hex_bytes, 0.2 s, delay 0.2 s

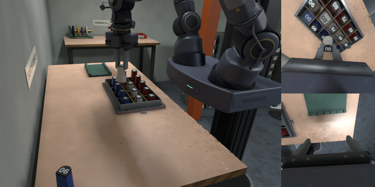R -105 181 1137, 0 100 0, -35 0 94, 110. L -61 227 757, 1 100 0, 90 -1 -45, 23. Base. Camera 364, 2 41 91, 100 -5 0

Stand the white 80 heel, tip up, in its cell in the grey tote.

80080080080080080000092B73386B7FA7FAB59FFF800800800
